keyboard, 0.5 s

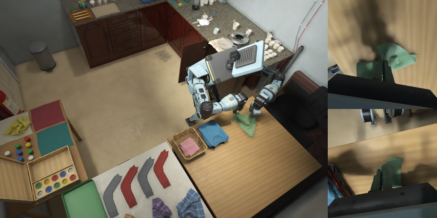R 652 1507 1009, 3 100 2, 86 -3 51, 4. L 786 1503 965, 1 100 -6, 1 -6 -100, 4. Base. Camera 2361, 2 83 56, 100 -3 0

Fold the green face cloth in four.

R> a3 r44 s22 k1 q20 j1 x4 L> d15 r43 w27 i2 q6 x4
